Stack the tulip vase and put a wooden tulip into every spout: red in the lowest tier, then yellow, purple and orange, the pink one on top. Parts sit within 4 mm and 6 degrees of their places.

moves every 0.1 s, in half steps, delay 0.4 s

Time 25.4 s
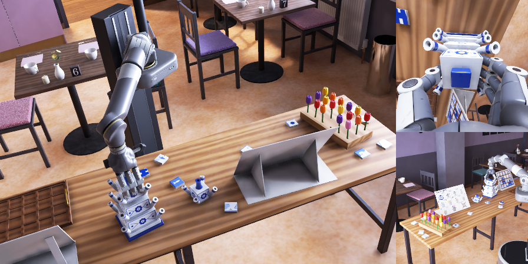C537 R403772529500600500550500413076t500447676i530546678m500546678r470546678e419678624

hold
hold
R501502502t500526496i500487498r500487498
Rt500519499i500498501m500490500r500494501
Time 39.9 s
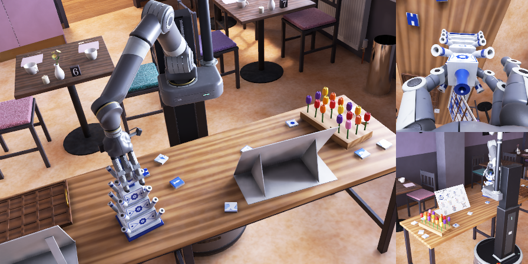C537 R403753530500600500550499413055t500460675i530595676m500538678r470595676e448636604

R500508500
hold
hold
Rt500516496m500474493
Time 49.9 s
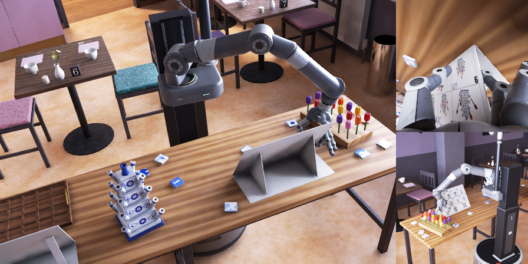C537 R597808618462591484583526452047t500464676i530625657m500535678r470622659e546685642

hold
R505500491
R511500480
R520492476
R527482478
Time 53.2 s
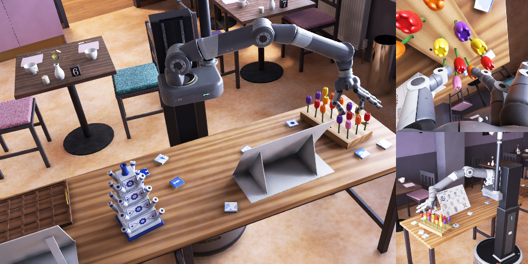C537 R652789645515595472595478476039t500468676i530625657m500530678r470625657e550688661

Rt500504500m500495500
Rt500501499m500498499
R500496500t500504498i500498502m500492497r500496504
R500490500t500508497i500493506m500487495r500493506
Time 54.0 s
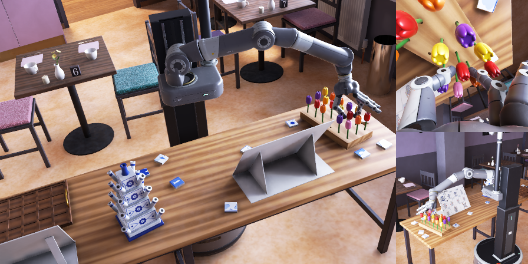C537 R652794645515595472595478476025t500474676i530625657m500523678r470625657e550691662

R487390499i500492505r500492505
R478400494i500493504r500492505
R482438494500500500500i500497502r500492505
R493480499i500494503r500492505
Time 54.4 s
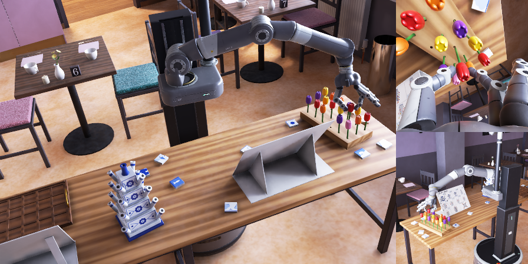C537 R652783646515595472595478476023t500475675i530614666m500522677r470615665e548684662

hold
Ri500496502
Ri500496502
hold
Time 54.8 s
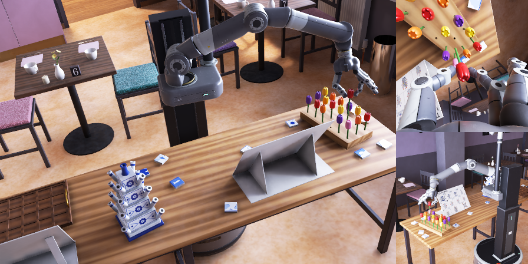C537 R648763645516595472594477477023t500475675i530607671m500522677r470604672e543670661

R485482491
R458448478i500497501e462434477
R433426465
R419432456502502504500
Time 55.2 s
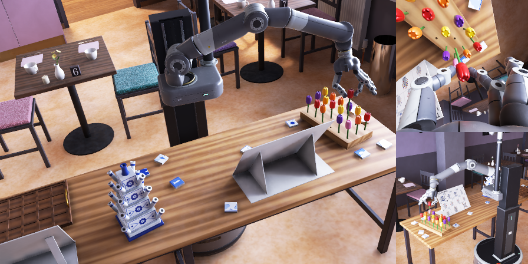C537 R649763645516595472595477476023t500475675i530600674m500522677r470600675e543670661

R414448451502504506500i500498501
R413460448501504508500
R409466443501504508500
R407472444501504508500
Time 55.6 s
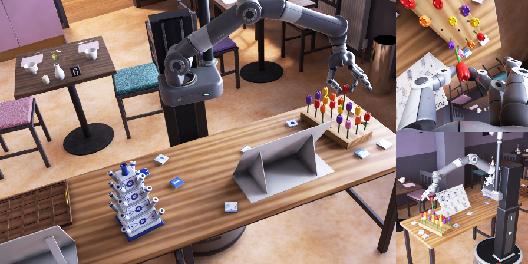C537 R638752640516595472594477477023t500475675i530596676m500522677r470600675e536657657

R408478441501504508500
R408484441501504508500
R407488439502504510500
R407490439502504510500
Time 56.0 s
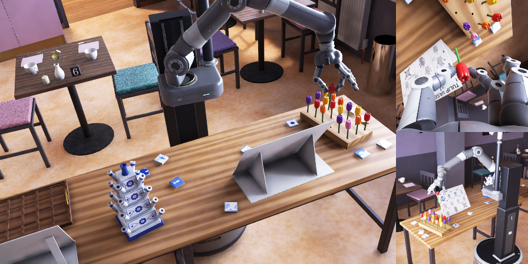C537 R619744628512595473595481474023t500475675i530595676m500522677r470600675e522642652

R407494439501504508500
R407498439501506508500
R406498437501506508500
R409500438502504510500
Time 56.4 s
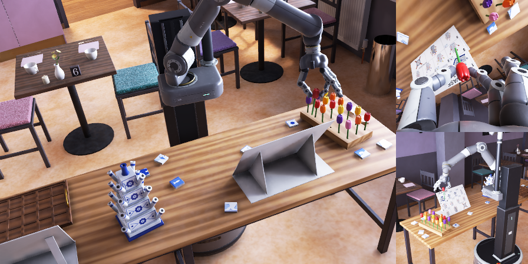C537 R598741615506596473595486472023t500475675i530595676m500522677r470600675e508632648

R409504438502504510500
R409506438501504508500
R409506438501504508500
R409506438501504508500
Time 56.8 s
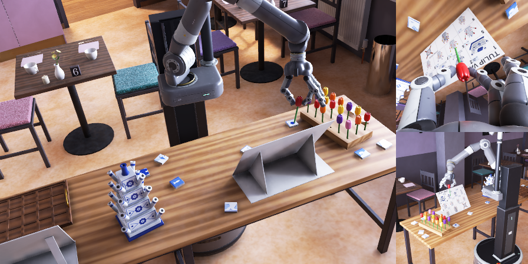C537 R578740601501597474594491468023t500475675i530595676m500522677r470600675e497626646

R411510438501506508500
R411512438501506508500
R409512438499504509500
R409512438499504509500
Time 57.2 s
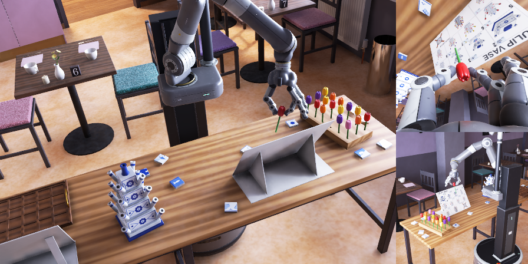C537 R558741588494597475594497466023t500475675i530595676m500522677r470600675e488623644

R409516438501504508500
R413518437501504508500
R411518438501504508500
R412518439499504509500
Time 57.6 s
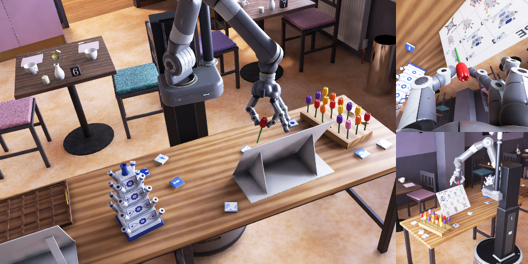C537 R538744574488596476593503463023t500475675i530595676m500522677r470600675e483621642

R412520439499504507500
R412522439500504506500
R411522438500504506500
R411524438499504509500
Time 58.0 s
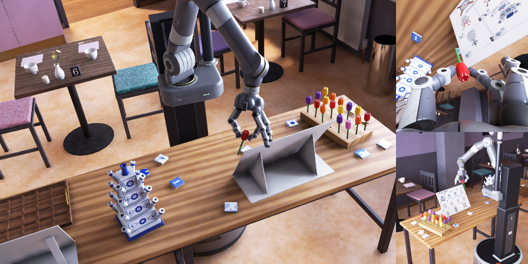C537 R518748561481596478591509460023t500475675i530595676m500522677r470600675e480622637

R412524439499504509500
R414526441500504506500
R412528441500502506500
R412528439499502507500
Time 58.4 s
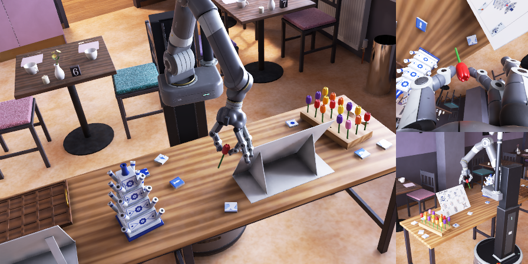C537 R498753547476595479589513457023t500475675i530595676m500522677r470600675e479624630

R412530441498504505500e497528451
R415534442500504504500
R416536444500502506500
R417538446499502507500
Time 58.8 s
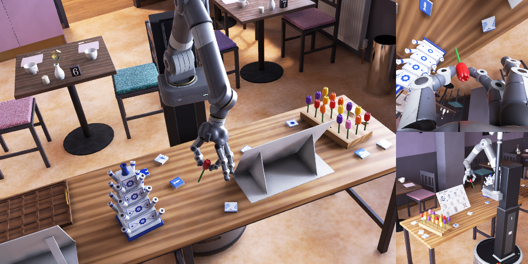C537 R478759534470594481588519455023t500475675i530595676m500522677r470600675e478629620

R431538460
R453536481
R476524495
R492510501
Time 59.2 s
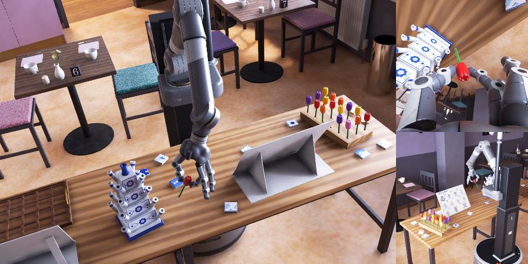C537 R459767521466592483585523453023t500475675i530595676m500522677r470600675e476636608

hold
hold
hold
R502500499
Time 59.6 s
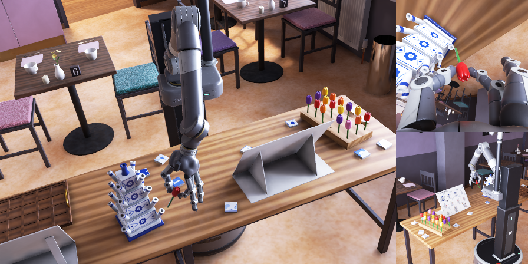C537 R450773517465592482585524453023t500475675i530595676m500522677r470600675e474641600

hold
R503500501
hold
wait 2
R490506502499498509500
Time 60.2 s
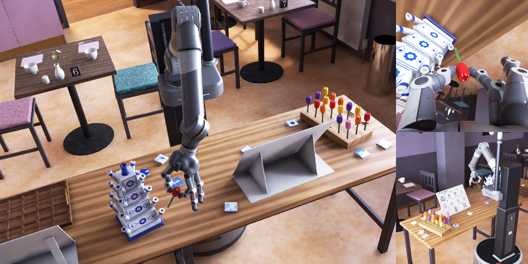C537 R450773517465592482585523453023t500475675i530595676m500522677r470600675e474641600

R479514507497498514500
R480522509498498512500
R482528508
R481534506
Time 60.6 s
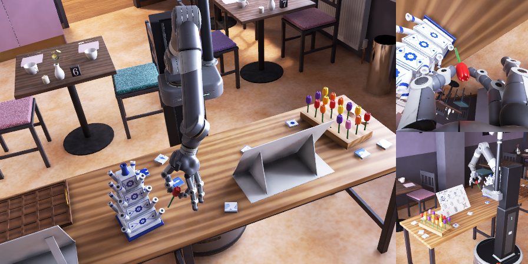C537 R450773517464591482585524453023t500475675i530595676m500522677r470600675e474641601

R478536505
R478536505
R483530505
R489518505
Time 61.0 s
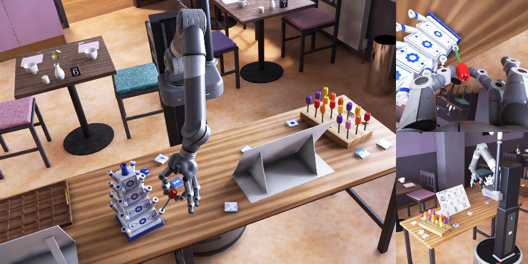C537 R446779519458589481584529454023t500475675i530595676m500522677r470600675e478644599

hold
hold
hold
hold
